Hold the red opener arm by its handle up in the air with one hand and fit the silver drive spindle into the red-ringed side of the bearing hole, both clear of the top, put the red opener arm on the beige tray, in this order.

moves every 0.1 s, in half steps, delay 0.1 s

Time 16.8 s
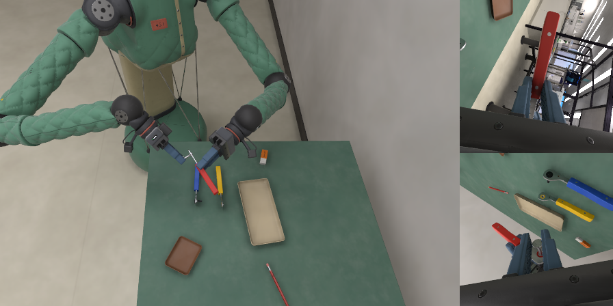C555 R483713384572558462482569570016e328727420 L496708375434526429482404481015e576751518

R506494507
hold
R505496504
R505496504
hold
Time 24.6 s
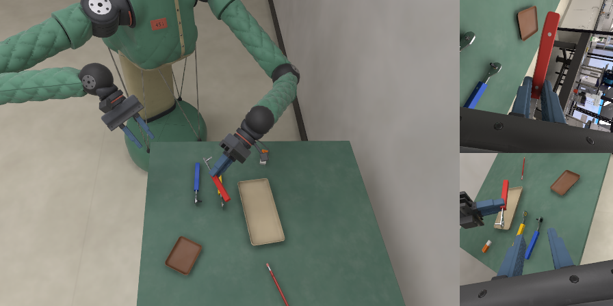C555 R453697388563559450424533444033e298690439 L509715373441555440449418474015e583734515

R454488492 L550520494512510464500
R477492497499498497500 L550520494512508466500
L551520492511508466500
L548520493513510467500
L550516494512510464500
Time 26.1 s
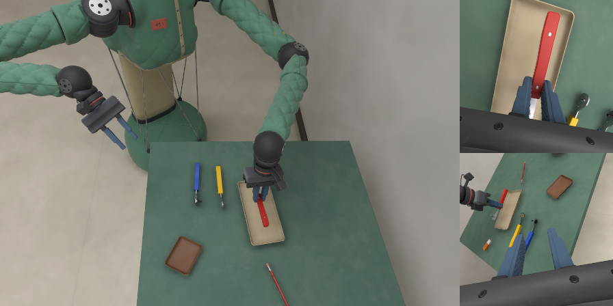C555 R446696386566557451427535442033e290685447 L545739366503596474402498481015e579701501

L504510501501500496500
L501502503
hold
hold
L499504502
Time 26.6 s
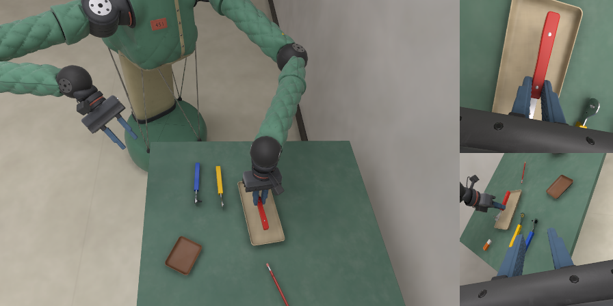C555 R446696386566557451427535442033e290685447 L545741365505597475402500481015e578701501

L499514502
L498526499
L499534497
L499530497
L500520500
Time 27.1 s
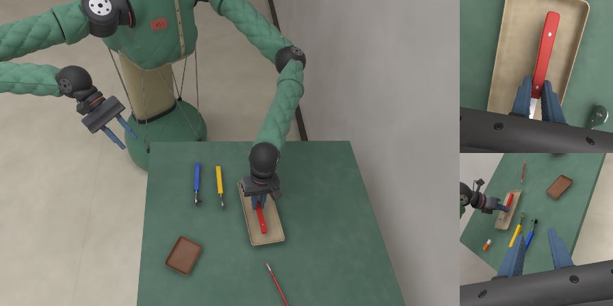C555 R446696386566557451427535442033e290685447 L545749364505597475402500481015e577705500

L501510503
L501504503501498498511
hold
L499496502500500500500
hold
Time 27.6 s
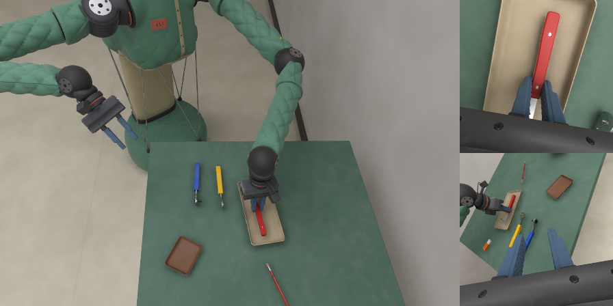C555 R446696386566557451427535442033e290685447 L545751364506597475402501480015e576706500

hold
hold
hold
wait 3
L500488504
L500476506
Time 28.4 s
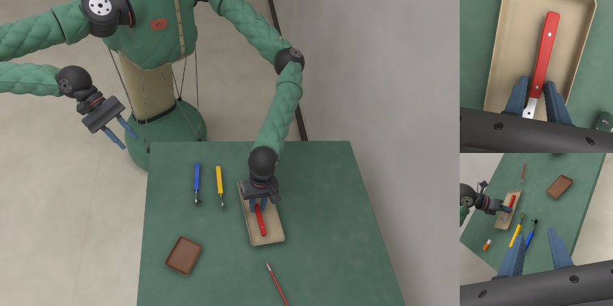C555 R446696386566557451427535442033e290685447 L545750364506597475402501480026e576705500

L498456510496500499500
L498436516494500500500e504490501
L495424528486500499500e525486519
L493418540478500496500e540486533
L491416550473500493500
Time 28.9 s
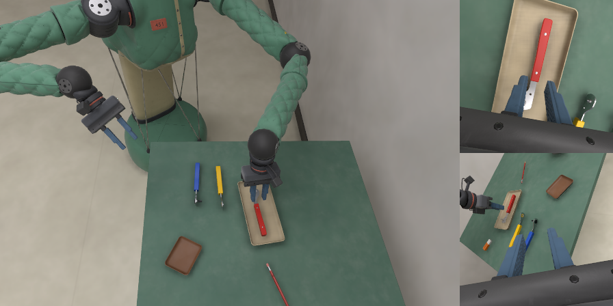C555 R446696386566557451427535442033e290685447 L544734370508593465402501480026e585700506

R501496503 L489414554468500494500
L490420552470500494500
L489426549473500493500
L491444538478500496500
L496466522488502497500
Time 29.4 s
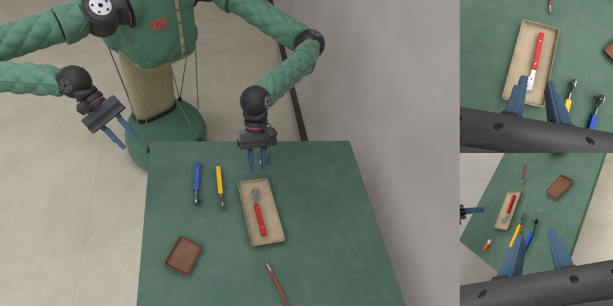C555 R446696387566557451427535442033e290685447 L541714382513580442402501479026e598697520

L500482511
L499492504
hold
hold
hold
L501496503
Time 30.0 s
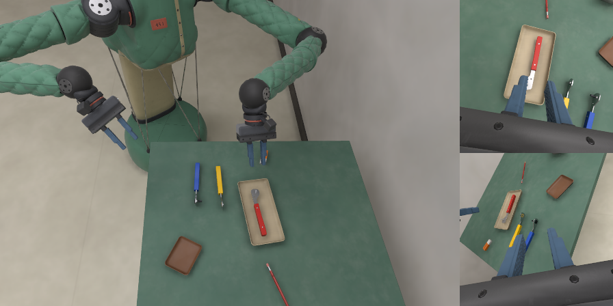C555 R446696386566557451427535442033e291685447 L541712383513579440402502480026e598696521

hold
hold
hold
hold
hold
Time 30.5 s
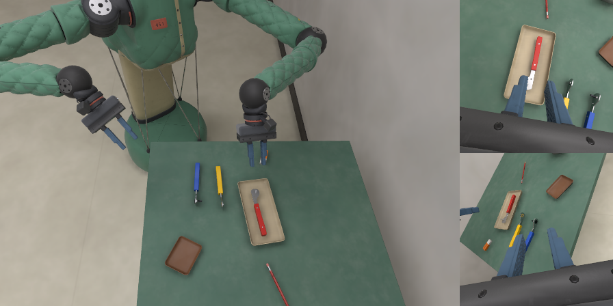C555 R446696386566557451427535442033e290685447 L541712383513579440402502480026e598696521

L500496504
hold
hold
hold
hold
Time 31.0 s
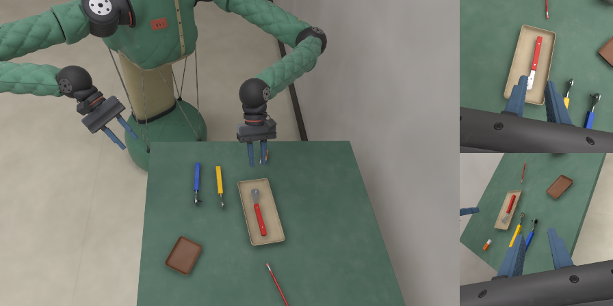C555 R446696386566557451427535442033e290685447 L541712383513579440402502480026e598696521

done
